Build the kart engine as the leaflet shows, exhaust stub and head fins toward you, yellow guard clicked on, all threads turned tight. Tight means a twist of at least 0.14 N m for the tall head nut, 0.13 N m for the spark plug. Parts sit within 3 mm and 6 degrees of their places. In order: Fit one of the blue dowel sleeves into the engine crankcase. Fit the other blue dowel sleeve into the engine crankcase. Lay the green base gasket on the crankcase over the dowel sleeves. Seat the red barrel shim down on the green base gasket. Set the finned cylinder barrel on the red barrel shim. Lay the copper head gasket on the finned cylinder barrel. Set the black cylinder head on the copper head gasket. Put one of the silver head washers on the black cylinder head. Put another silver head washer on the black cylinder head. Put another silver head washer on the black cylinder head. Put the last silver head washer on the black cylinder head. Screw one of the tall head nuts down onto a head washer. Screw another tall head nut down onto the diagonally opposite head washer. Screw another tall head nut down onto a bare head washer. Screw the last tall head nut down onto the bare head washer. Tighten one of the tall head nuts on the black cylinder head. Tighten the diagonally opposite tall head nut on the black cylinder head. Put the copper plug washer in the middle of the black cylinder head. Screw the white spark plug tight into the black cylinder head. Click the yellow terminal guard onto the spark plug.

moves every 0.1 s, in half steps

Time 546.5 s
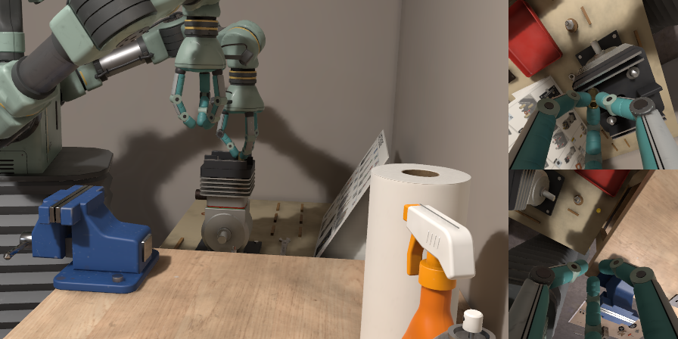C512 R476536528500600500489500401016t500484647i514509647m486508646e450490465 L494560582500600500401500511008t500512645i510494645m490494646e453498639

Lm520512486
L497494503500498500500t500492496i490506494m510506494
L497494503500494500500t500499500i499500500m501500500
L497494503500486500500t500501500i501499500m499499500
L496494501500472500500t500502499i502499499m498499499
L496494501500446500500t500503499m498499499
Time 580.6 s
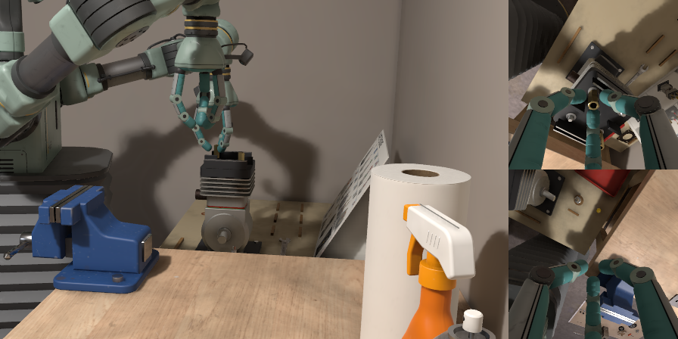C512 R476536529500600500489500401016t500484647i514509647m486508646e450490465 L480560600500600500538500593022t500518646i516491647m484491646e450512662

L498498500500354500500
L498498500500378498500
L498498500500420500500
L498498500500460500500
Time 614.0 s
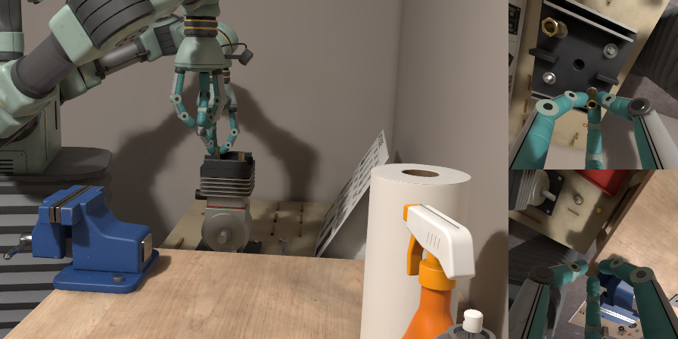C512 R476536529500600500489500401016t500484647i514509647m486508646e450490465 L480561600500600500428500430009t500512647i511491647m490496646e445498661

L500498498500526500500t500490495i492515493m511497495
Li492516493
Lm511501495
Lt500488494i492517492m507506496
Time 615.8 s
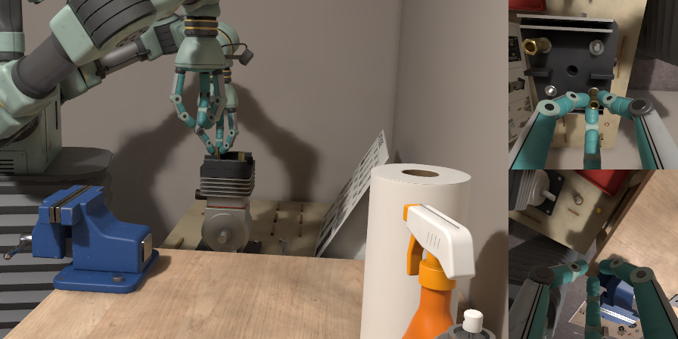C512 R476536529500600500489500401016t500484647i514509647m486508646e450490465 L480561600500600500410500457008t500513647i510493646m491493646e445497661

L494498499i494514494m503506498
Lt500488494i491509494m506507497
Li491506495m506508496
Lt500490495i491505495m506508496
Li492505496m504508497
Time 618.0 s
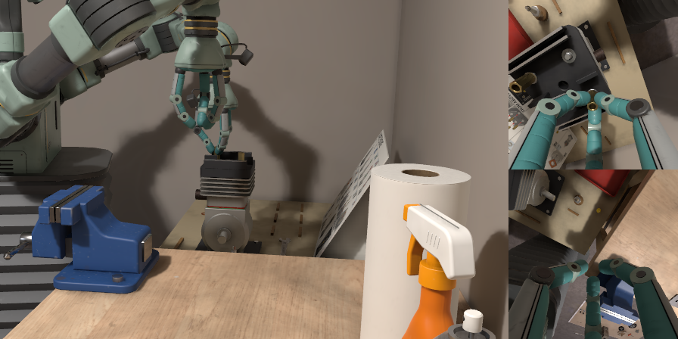C512 R476536529500600500489500401016t500484647i514509647m486508646e450490465 L480561600500600500400500509007t500510646i511494647m489496646e444496660

L498498502500524500500t500496498i493504497m507502497
Li493505496
hold
Li493505496m508500497
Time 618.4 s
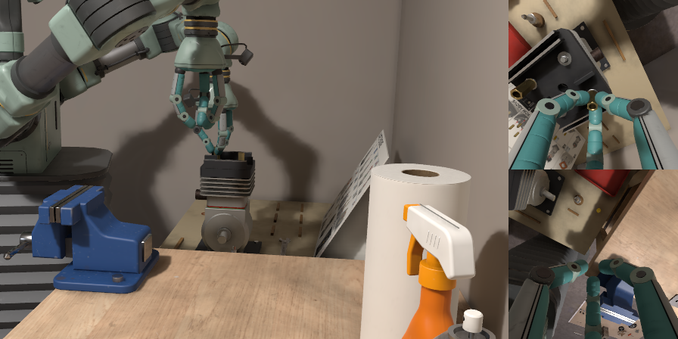C512 R476536529500600500489500401016t500484647i514509647m486508646e450490465 L480561600500600500401500517007t500510646i511494647m489497646e444496660

hold
L498498502500502500500
L498498502500514500500
L500498502500528500500
L500498500500528500500
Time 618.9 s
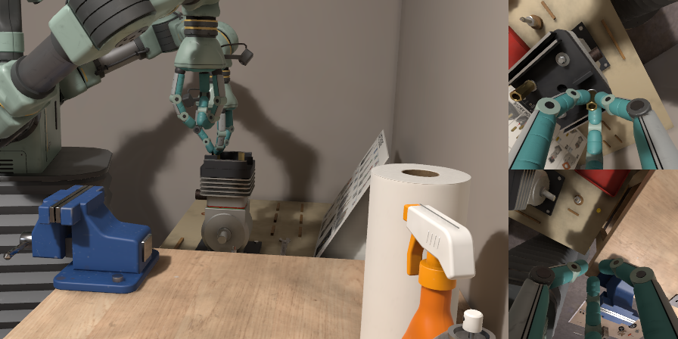C512 R476536529500600500489500401016t500484647i514509647m486508646e450490465 L480561600500600500403500523007t500510646i511495647m489496646e444495660

L500498500500520500500m507502497
Lm507501497
Li493502497
Lm507500497
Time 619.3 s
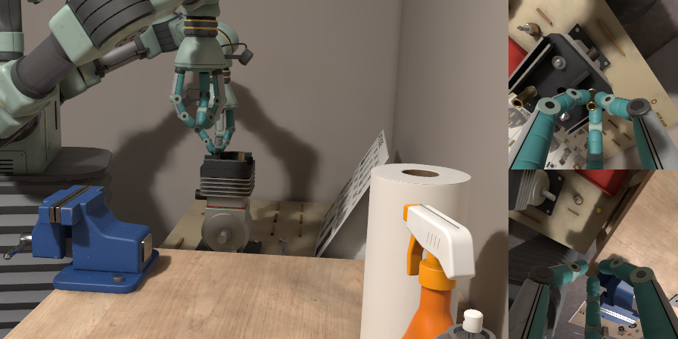C512 R476536529500600500489500401016t500484647i514509647m486508646e450490465 L480561600500600501405500531007t500510646i512495647m489497646e444495660

hold
Lt500498499i496501498m504500499
Lt500501500i500499500m500500501
Lt500502500i501499500m498499500
Lt500503500i503498500m496498500
Lt500505500i505497500m495497500
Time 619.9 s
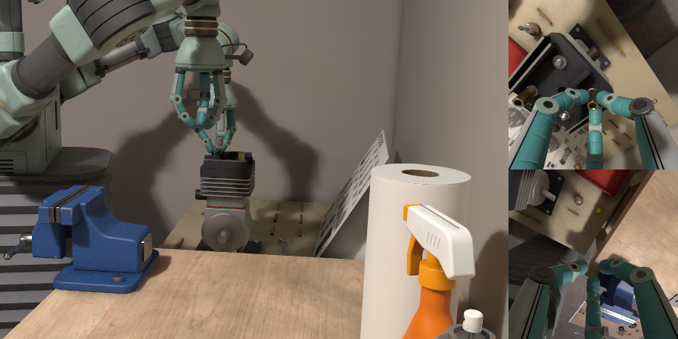C512 R476536529500600500489500401016t500484647i514509647m486508646e450490465 L480561600500600501405500531013t500514647i514494647m487496646e444495660

Lt500508500i506496500m493495500
Lm495495500
Li502497500m496495501
hold
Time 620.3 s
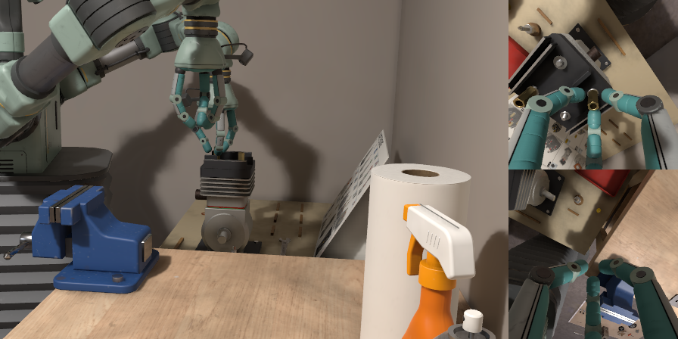C512 R476536529500600500489500401016t500484647i514509647m486508646e450490465 L480561600500600501405500531025t500521647i518490647m483491646e444495660

hold
L497498503
L497494503
L497492503
L496490501
L498490500m499499500
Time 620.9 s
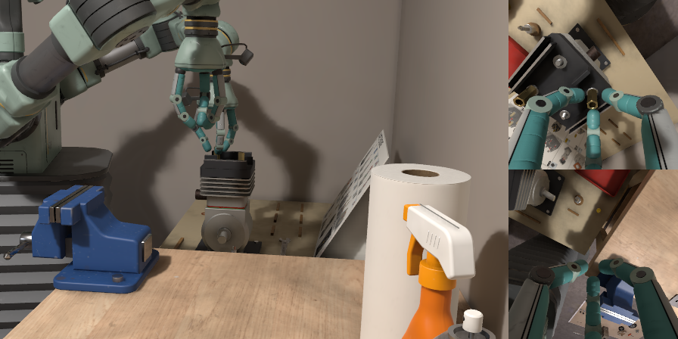C512 R476536529500600500489500401016t500484647i514509647m486508646e450490465 L480560600500600501405500531026t500521647i518489647m482490647e444495660

L498490500
hold
hold
hold
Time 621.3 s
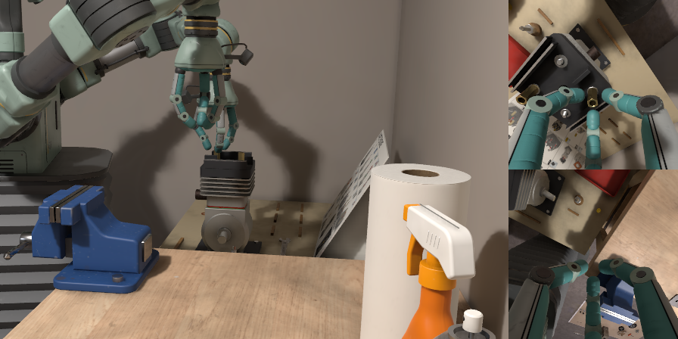C512 R476536529500600500489500401016t500484647i514509647m486508646e450490465 L480560600500600500405500531027t500521647i518489647m482489646e444494660

hold
L498498500498498498500t500499500i499501500m501501500
L498500500498492498500t500495498i493504497m507504497
L498500500498478498500t500498500i498501500m502501500
L496500501500460500500t500495498i494504497m506503497
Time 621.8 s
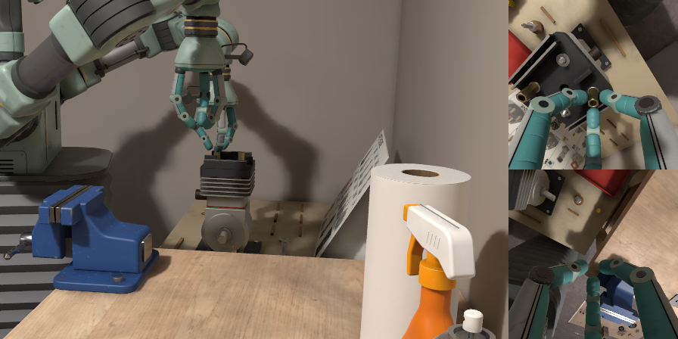C512 R476536529500600500489500401016t500484647i514509647m486508646e450490465 L480560600500600500403501525019t500518646i515491646m485491645e444495660

L496500501500428500500t500502501i502499501m498499501
L496498501500396500500t500501501
L498498500500372498500
L498498500498360498500m499499501
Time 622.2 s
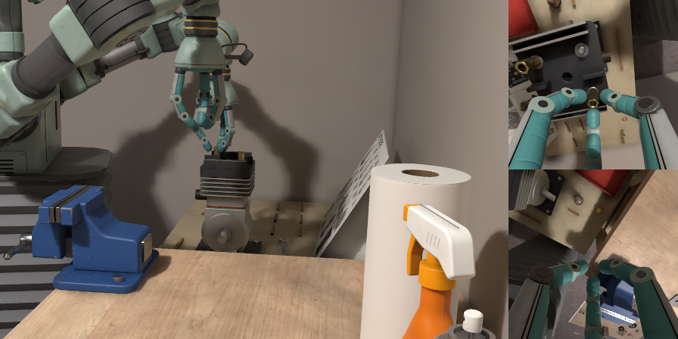C512 R476536529500600500489500401016t500484647i514509647m486508646e450490465 L480560600500600500404500473021t500519647i516491646m484491646e444495660

L497498503498356498500
L497498503498356500500
L497498503498356500500e509520502
L498498500498356500500
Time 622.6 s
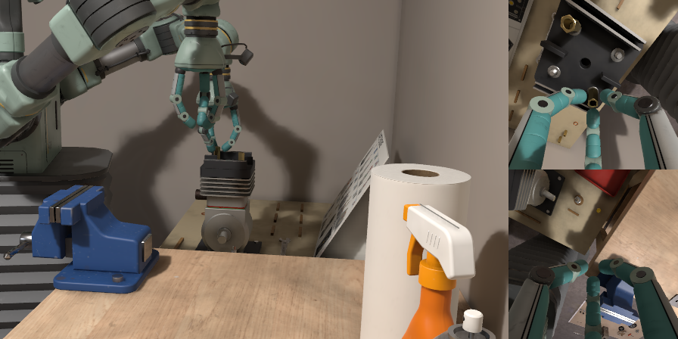C512 R476536529500600500489500401016t500484647i514509647m486508646e450490465 L480560600500600500450500413022t500519647i516491646m484490646e445497661

L498498500500354500500
L498498500500354498500
L498496500500354500500
L496498501500356498500
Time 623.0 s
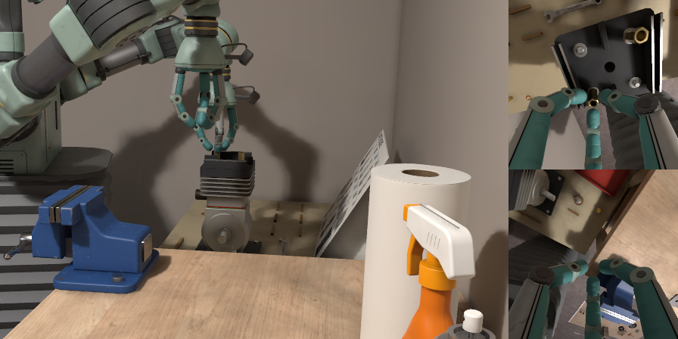C512 R476536529500600500489500401016t500484647i514509647m486508646e450490465 L480560600500600500525500403022t500519647i516491646m484490646e446499661

L496498501498356498500
L496498501498362498500
L498498502498398500500
L498498500500440500500
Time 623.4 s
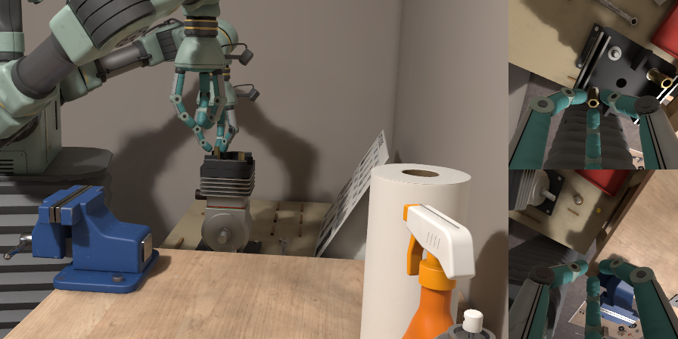C512 R476536529500600500489500401016t500484647i514509647m486508646e450490465 L480560600501600499580499440022t500519647i516491646m484490646e446502662

hold
hold
hold
hold
Lt500498499i498501499m502501499
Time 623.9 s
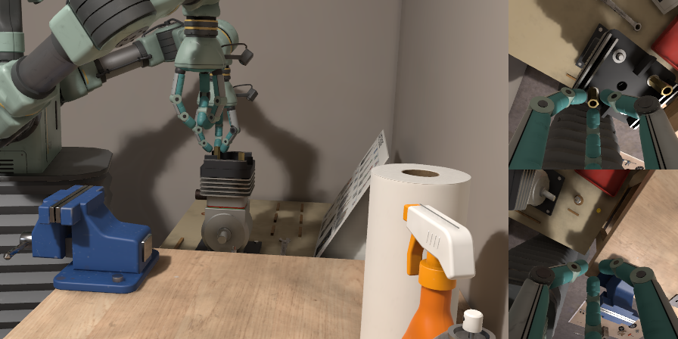C512 R476536529500600500489500401016t500484647i514509647m486508646e450490465 L480560600500600500584500446022t500519647i516491646m484490646e447502662

Lt500492496i491505495m510506495
Lt500497499i497502499m503502499
Lt500493497i491505495m509506495
Lt500488494i484509491m515509491
Li484509490m515509490
L498498500i486508492m513508492
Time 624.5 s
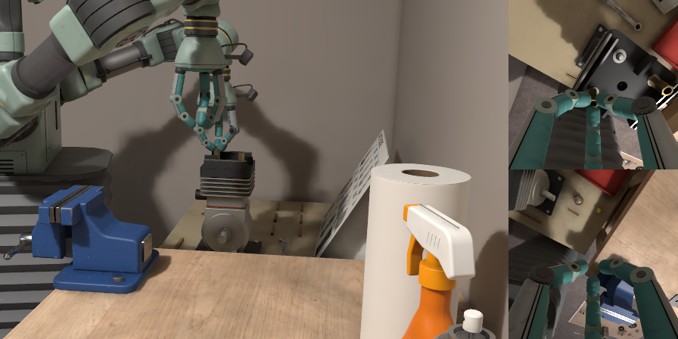C512 R476536529500600500489500401016t500484647i514509647m486508646e450490465 L480560600500600500584500445008t500512644i511494644m490494643e447502662

L498504500t500491496i488507493m511507493
L498506500t500492496i489506494m510506494
Lt500493497i490505495m509505495
Lt500494497i491505495
Lt500494498i491504496m507505496
Lt500495498i492504496m507504497
Lm506504497
Lt500493496i490505494m509506495
Lt500485491i480511486m519512486
Lt500478485i472516477m527516477
Lt500478486i472516477
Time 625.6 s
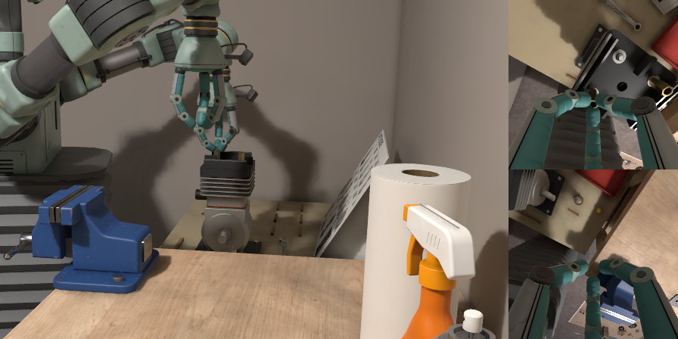C512 R476536529500600500489500401016t500484647i514509647m486508646e450490465 L480561600501600500584499445007t500511643i510494643m491494643e447502662

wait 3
L497504503500502500500
L497504503500506500500
L497504503500514500500
L497504503500526502500
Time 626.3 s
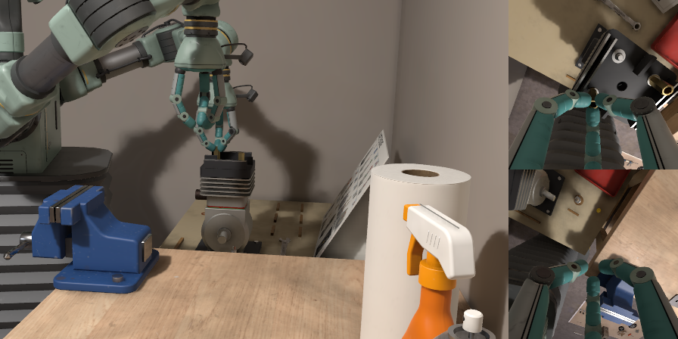C512 R476536529500600500489500401016t500484647i514509647m486508646e450490465 L480561600501600500582499443007t500511643i510494643m491494643e447502662

L497504503500540502500
L496504501500552502500
L496504501500558500500
L496504501500562500500
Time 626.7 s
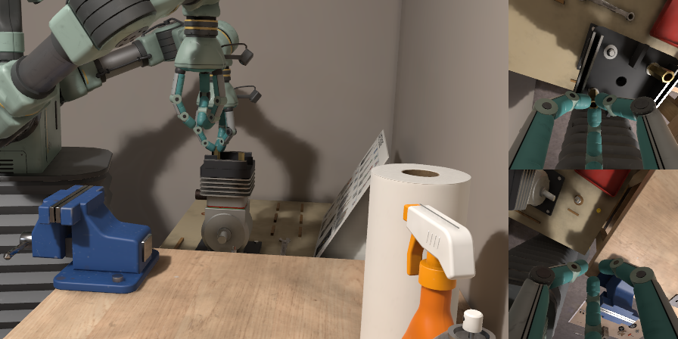C512 R476536529500600500489500401016t500484647i514509647m486508646e450490465 L480561600501600500567500426007t500511643i508493643m489496643e446501662

L496504501500564500500
L496502501500562502500i476519479m529512478
L496502501500546502500
L494502499i479520480m532509478
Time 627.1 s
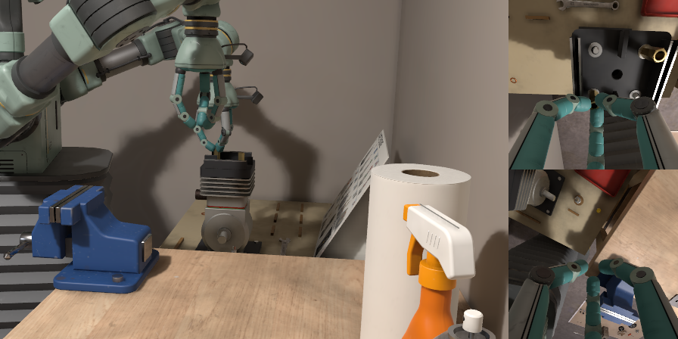C512 R476536529500600500489500401016t500484647i514509647m486508646e450490465 L481561600501600500541499409007t500511644i505491642m487499643e446500662

hold
Li481522480m533508477
hold
Lt499478486i482523480m534507476
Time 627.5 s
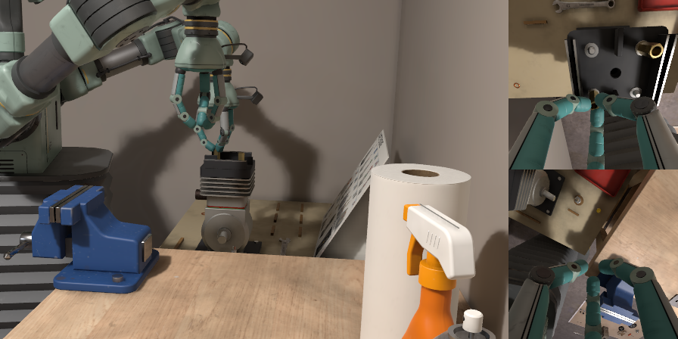C512 R476536529500600500489500401016t500484647i514509647m486508646e450490465 L481561600500600499537499407007t500511644i505491642m487499643e446500662

Lt500489493i489510491m518506490
Lt500500499i499500500m500501500
Lt500501500i501499500m499500500
Lt500502500i502499500m498499500
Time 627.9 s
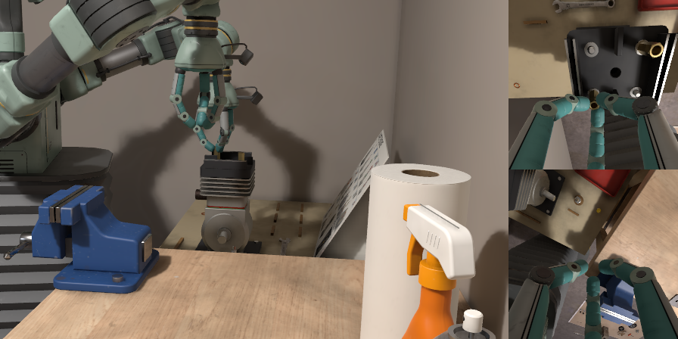C512 R476536529500600500489500401016t500484647i514509647m486508646e450490465 L480561600500600499537499407011t500513644i506490643m486499644e446500662

hold
L496500501
L496496501
L498492500i499501499
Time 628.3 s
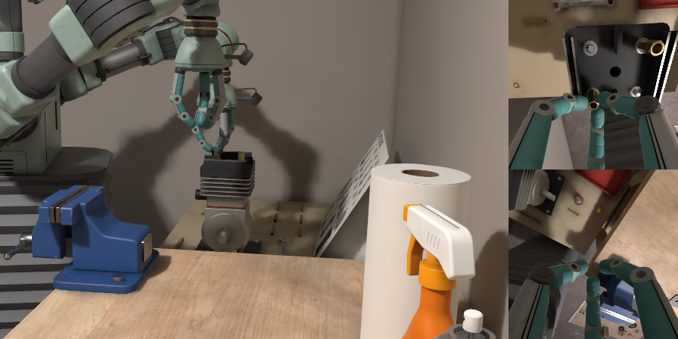C512 R476536529500600500489500401016t500484647i514509647m486508646e450490465 L480561600500600500536500407014t500515644i508489643m485498644e446501662

L498486500t500499500i499502499
L498482500
L496476501
L496470501t500499499
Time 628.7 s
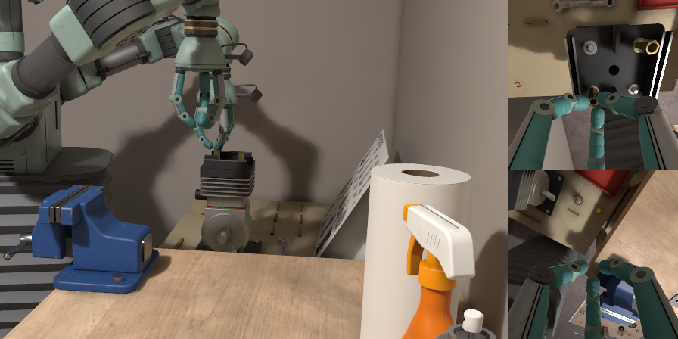C512 R476536529500600500489500401016t500484647i514509647m486508646e450490465 L480559600500600500536500407012t500514644i508490642m485498644e446499661

L496470501
Lt500503501i505499502m499496501
Lt500505502i508499503m499494502
Lt500505503i508499504m498494503
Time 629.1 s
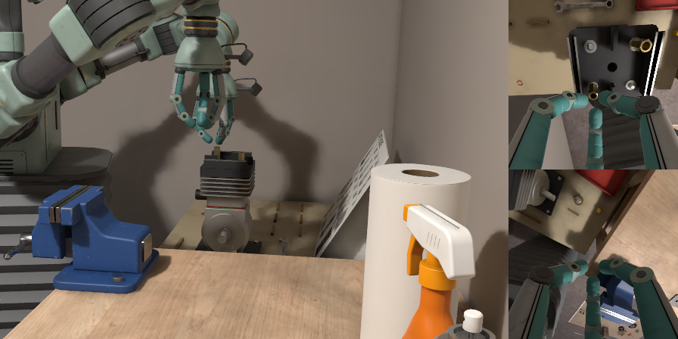C512 R476536529500600500489500401016t500484647i514509647m486508646e450490465 L480556600500600500536500407018t500517645i513490644m484493645e445497661

Li506500503m498496502
Lt500502501
L497498505
L496498521t500501500i501500500m500499500
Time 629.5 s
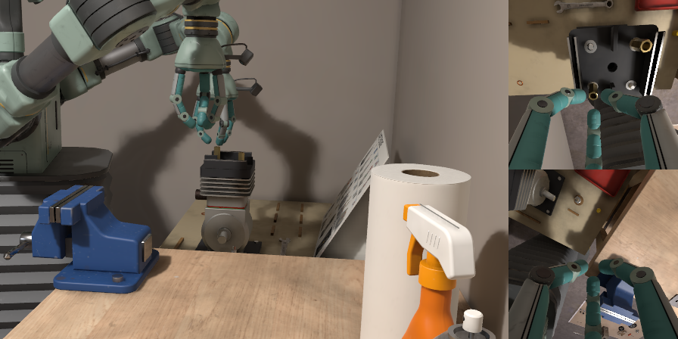C512 R476536529500600500489500401016t500484647i514509647m486508646e450490465 L480556600500600500536500407024t500520646i517490647m482491646e445497661

L496498546
L495498579i501500500
L493496610
L491498635
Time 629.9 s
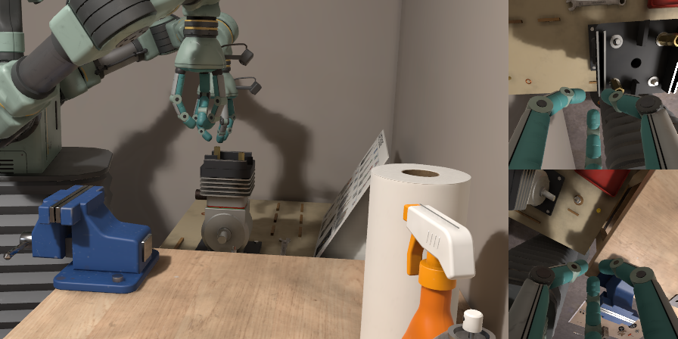C512 R476536529500600500489500401016t500484647i514509647m486508646e450490465 L480556612500600499536499407025t500520646i517490647m483490646e441498668

L490500652500498500500
L490508658
L490518658
L489530654502498500500
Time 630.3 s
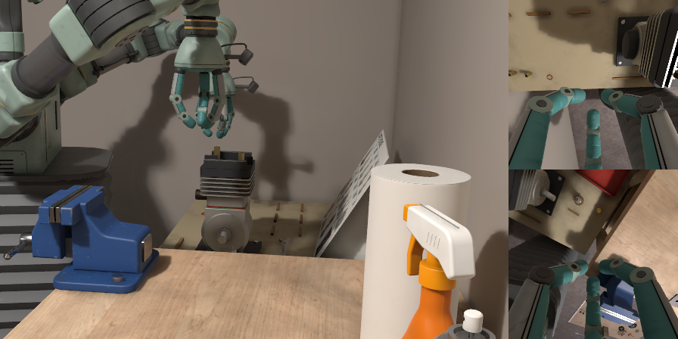C512 R476536529500600500489500401016t500484647i514509647m486508646e450490465 L478557636500600499537499407025t500520646i518490647m483490646e429500684

L490544652502498500500
L491558645
L492572641
L492586633502498500500
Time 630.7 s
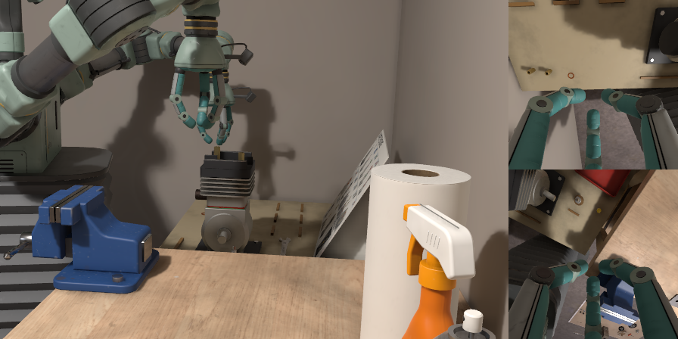C512 R476536529500600500489500401016t500484647i514509647m486508646e450490465 L477567659500600499538499407025t500520646i518490647m483490646e418506695

L493596625
L491606617500498500500
L494610612500498500500
L493614608
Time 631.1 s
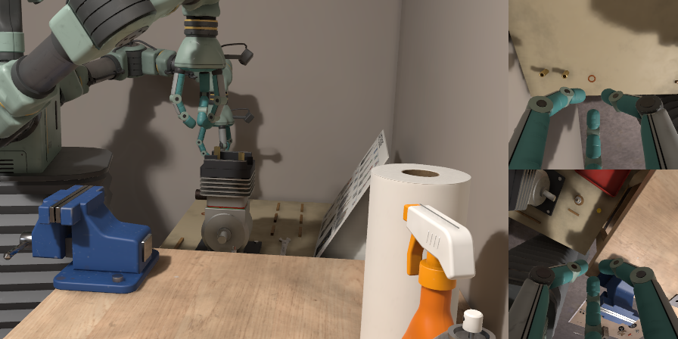C512 R476536529500600500489500401016t500484647i514509647m486508646e450490465 L477583677500600499539499408025t500520646i518490647m483490646e411516702

L494614604502498500500
L494614592
L494610577502498500500
L495594552
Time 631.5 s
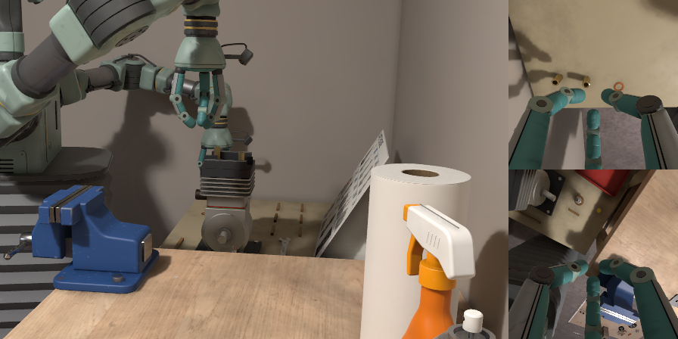C512 R476536529500600500489500401016t500484647i514509647m486508646e450490465 L476601692500600500540500408025t500520646i518490647m483490646e408525705

L497574531
L497546513
hold
hold
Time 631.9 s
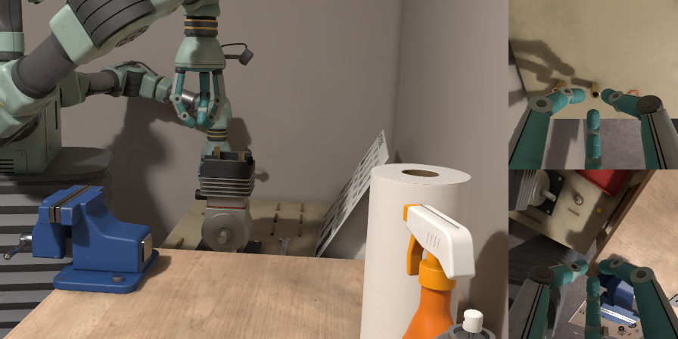C512 R476536529500600500489500401016t500484647i514509647m486508646e450490465 L475610695500600500540500408025t500520646i518490647m483490646e408530705

hold
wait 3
L499496494
hold
hold
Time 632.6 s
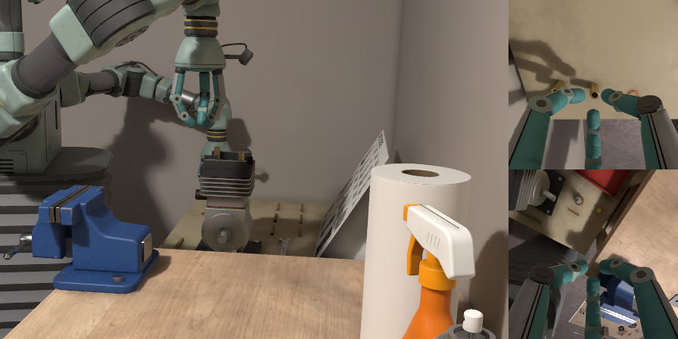C512 R476536529500600500489500401016t500484647i514509647m486508646e450490465 L475610694500600500540500408025t500520646i518490647m483490646e408530705

hold
L500496498
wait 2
L498508498500494498500t500501500m499499500
L497520497500490498500
L497530497500490500500
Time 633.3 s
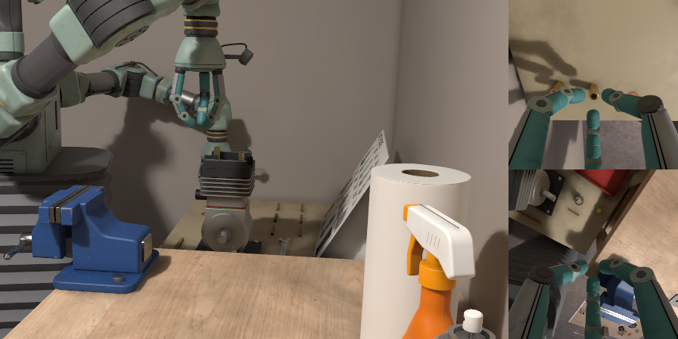C512 R476536529500600500489500401016t500484647i514509647m486508646e450490465 L476611694500600500542500409026t500521646i518490647m482490646e409531705

L497530497500492500500
L500526498
L498520498
L498512498
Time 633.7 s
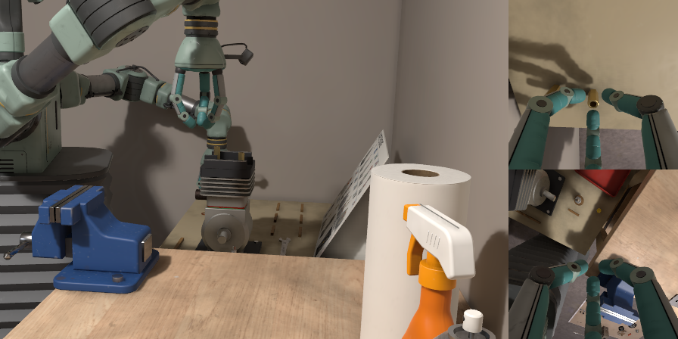C512 R476536529500600500489500401016t500484647i514509647m486508646e450490465 L476616694500600500545500411026t500521646i518490647m482489646e409533705

hold
hold
hold
hold
Lt500492500i496502500m507504500
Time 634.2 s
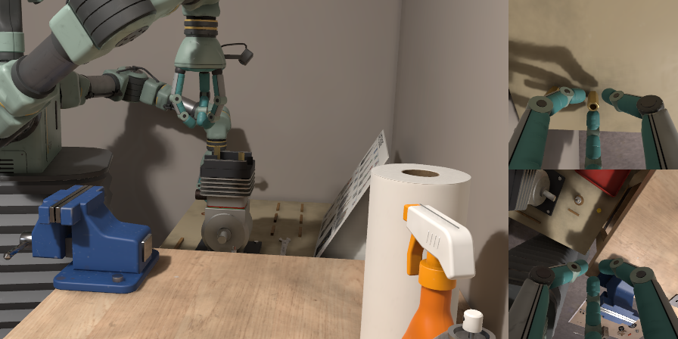C512 R476536529500600500489500401016t500484647i514509647m486508646e450490465 L476617694500600500545500411026t500521646i517490647m482489646e409534705

Lt500490500m508505500
Lt500495500i496502500m504502500
Lt500496500i495503500m504502500
Lt500499499i499501499m501501499
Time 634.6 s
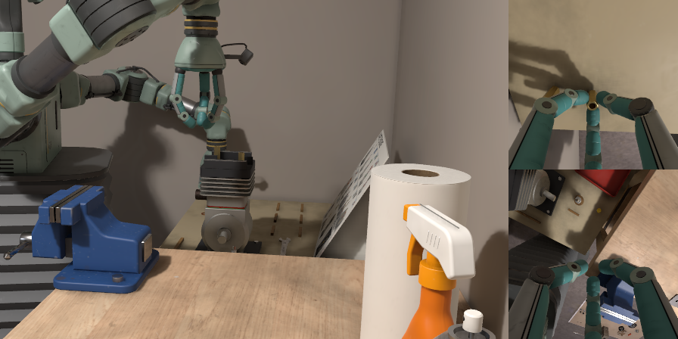C512 R476536529500600500489500401016t500484647i514509647m486508646e450490465 L475617694500600500545500411012t500513647i513493647m488493647e409534705

Lt500491496i489506494m512507494
Lt500484491i481511486m520512486
Lt500482490i478513485m523513484
Li479512486m521512485
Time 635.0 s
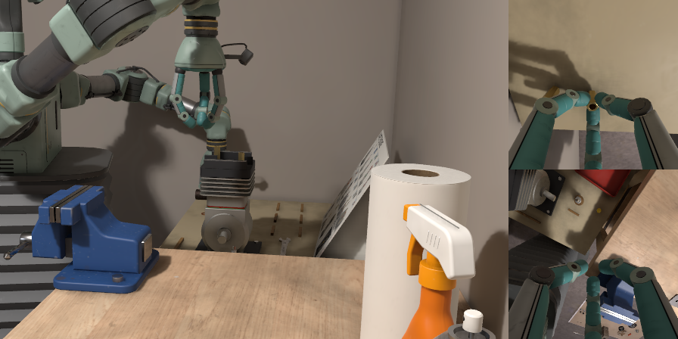C512 R476536529500600500489500401016t500484647i514509647m486508646e450490465 L475617694500600500545500411007t500511646i511494645m490494645e409534705

hold
hold
L498476498t500484491i480511487m520512486
L498454498500498500500
L498418498500488500500
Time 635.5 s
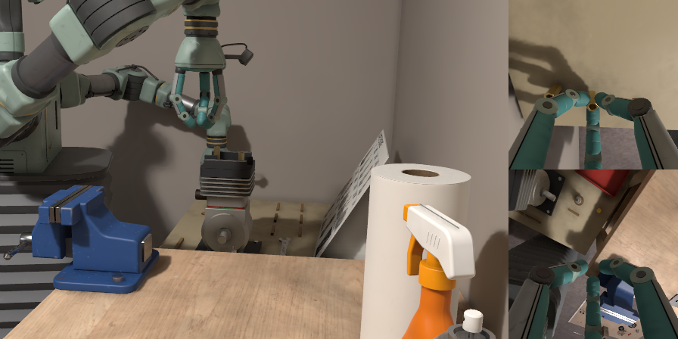C512 R476536529500600500489500401016t500484647i514509647m486508646e450490465 L475613694500600500545500411007t500511646i511494645m490494645e409533705

L498392498500474500500
L500366498500456500500
L498352498500442500500
L498342498500432500500
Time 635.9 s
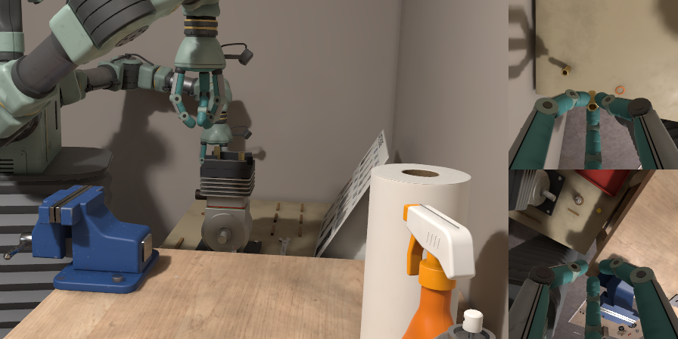C512 R476536529500600500489500401016t500484647i514509647m486508646e450490465 L476594694501600500564500423007t500511645i511494645m490494645e406525706

L498340498500426500500
L497340495500422500500
L497340488500420500500i481511488
L498344472500414500500e513426477
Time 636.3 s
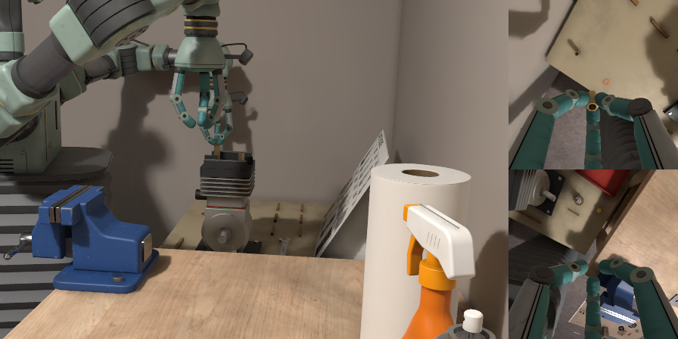C512 R476536529500600500489500401016t500484647i514509647m486508646e450490465 L475569693501600500590499456007t500510645i511494645m490494645e405515705

L499350451500408500500e520422469
L499368422500404500500e527430465
L500388396500400500500
L499418373498402500500
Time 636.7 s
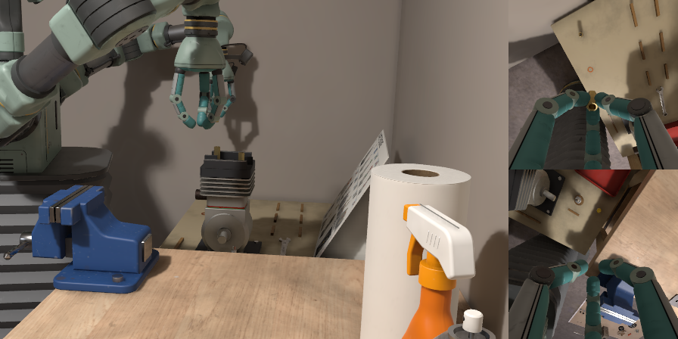C512 R476536529500600500489500401016t500484647i514509647m486508646e450490465 L476549682501600500600499506007t500510645i511494645m490494645e407504700

L501442356498406500500t500485491m519511487
L501468346498412500500
L502484342500418500500
L500494342500422500500m519512486
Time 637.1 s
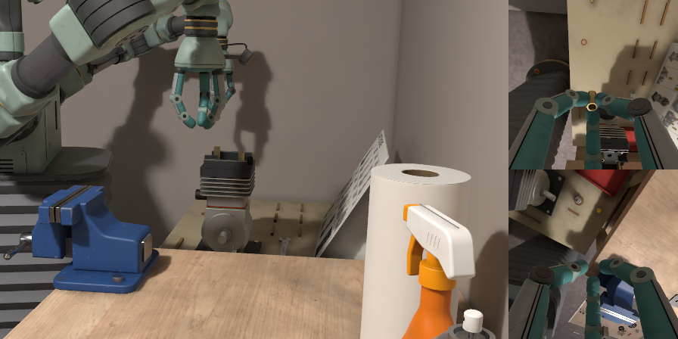C512 R476536529500600500489500401016t500484647i514509647m486508646e450490465 L476544659501600500586499551007t500510645i511494645m490494645e416501694

L500496342500424500500
L500498342498424500500
L502498340498424498500
L502498340498422498500
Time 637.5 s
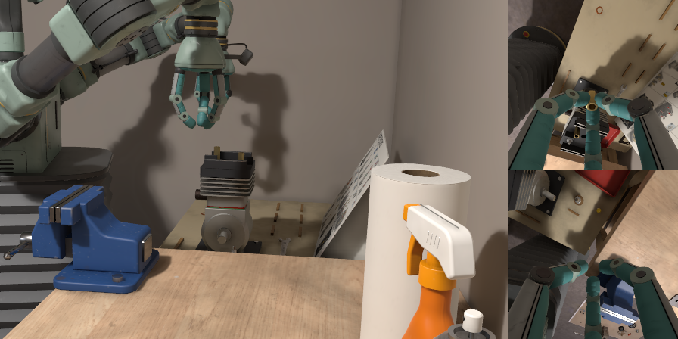C512 R476536529500600500489500401016t500484647i514509647m486508646e450490465 L477544634500600501559499580007t500510645i511494645m490494645e428501685

L502498340498422498500
L500500342498422500500
L500502342498422500500
L501508344498420498500
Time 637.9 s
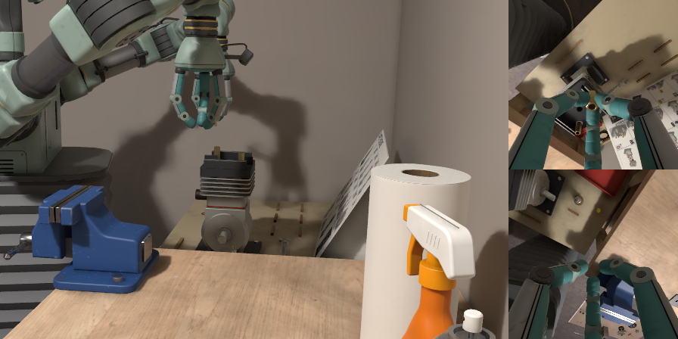C512 R476536529500600500489500401016t500484647i514509647m486508646e450490465 L478544609500600500522500598007t500510645i511494645m490494645e442502670

L501518346498416498500
L500534361498414498500
L498550382498418500500
L498558418498430500500
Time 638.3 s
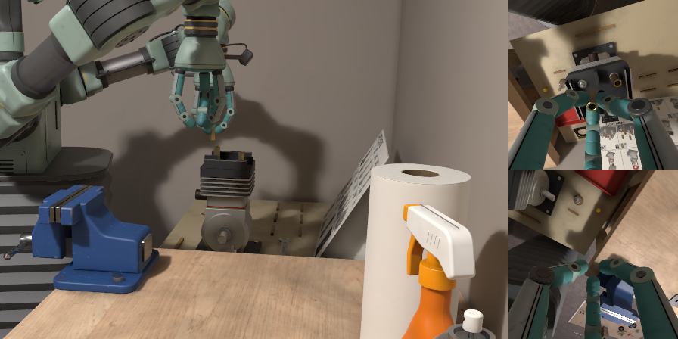C512 R476536528500600500489500401016t500484647i514509647m486508646e450490465 L479550588500600500478500597007t500510645i511494645m490494645e453507652

L498556453498448498500
L498540480498468498500
Lt500484491m520512486
hold
